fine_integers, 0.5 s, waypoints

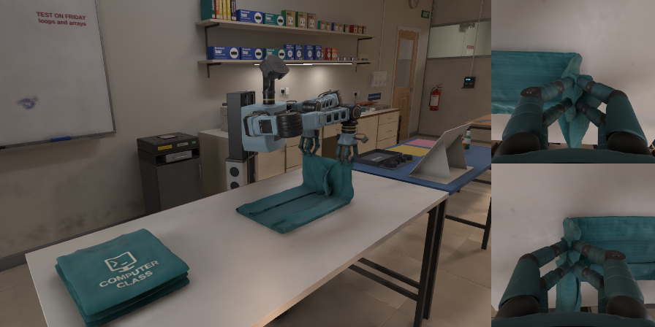R 476 -173 960, -1 -4 -100, -42 -91 4, 2, tips 18 -12 128, 19 6 127, -19 7 128, -19 -9 128. L 289 -84 966, -2 -3 -100, 43 90 -4, 2, tips 18 11 128, 19 -7 128, -19 -8 128, -19 8 128. Base. Camera 652 -1562 1346, -41 87 -27, 91 42 -3
47638,-17285,96024,30300,-6659,-43,180,1824,-1155,12832,1857,645,12743,-1857,750,12829,-1857,-857,12799,28911,-8360,96610,-6853,-30486,559,207,1850,1122,12838,1857,-704,12797,-1857,-795,12811,-1857,798,12815,0,0,0

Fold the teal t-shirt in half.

45803,-21218,99392,30020,-6586,-128,0,1832,609,11940,1857,-1831,11125,-1857,-1932,11111,-1857,1831,11100,27011,-12328,100009,-6842,-30419,1004,0,1849,-624,12007,1857,1891,11167,-1857,1903,11087,-1857,-1904,11095,3,-10,-1
